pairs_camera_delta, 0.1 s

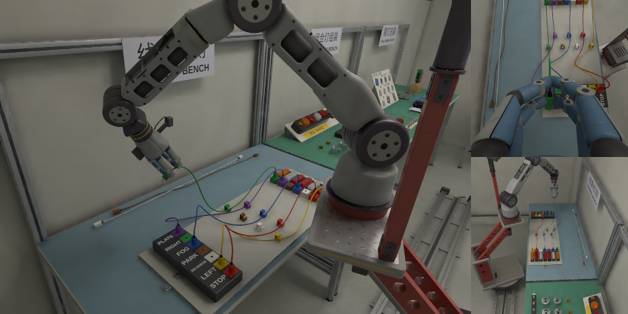R -190 33 906, 33 61 72, 73 31 -61, 0, tips 18 -2 145, 18 7 146, -18 11 145, -18 -11 145. Base. Camera 1527, 3 -90 -44

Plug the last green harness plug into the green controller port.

position x=+0 y=+1 z=+0 rotation rx=+0.5 ry=+0.0 rz=+0.1 thumb thumb_x=+0 thumb_y=+40 thumb_z=-36 index index_x=+0 index_y=-54 index_z=-57 middle middle_x=+0 middle_y=-52 middle_z=-50 ring ring_x=+0 ring_y=+51 ring_z=-47 | base forward=+0 left=+0 turn_left=+0.0
